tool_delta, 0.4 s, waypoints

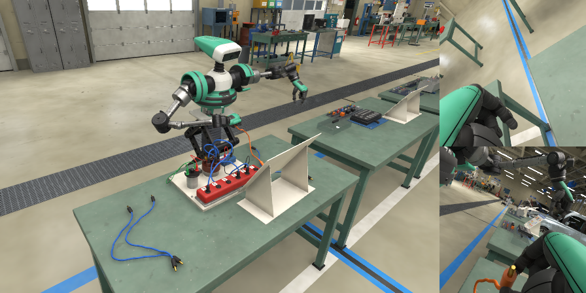R 121 703 1551, 28 80 53, 67 -56 49, 2, tips 16 37 124, 15 62 125, 7 45 63, -11 43 56, -22 42 51. L 527 592 1701, 0 100 -1, -75 0 66, 16, tips 15 -25 124, 15 -68 125, 7 -44 74, -10 -40 66, -21 -39 59. Base. Camera 917, 2 48 88, 100 -4 0

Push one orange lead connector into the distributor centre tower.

R490549579513527506498t502514495i502487496m500500501r500500500l500500500 L500500500500500500501t500500500i500500500m500500499r500500500l501499499
